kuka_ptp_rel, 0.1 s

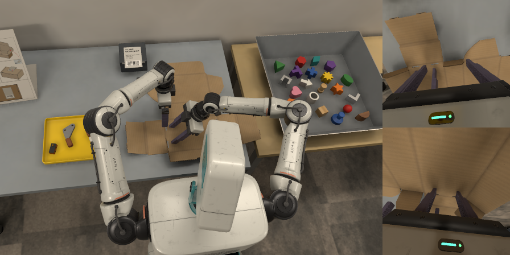R joints 103 27 -107 101 -68 49 155, 440 38 19, 0 51 -86, -100 0 0, 63. L joints 122 9 -128 72 -49 74 136, 530 73 68, 0 0 -100, 100 0 0, 128. Torso joints 199. Base. Camera -154 149 1250, 44 -14 -89, -15 -99 8

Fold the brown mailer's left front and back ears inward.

R: GRIP(64.0)
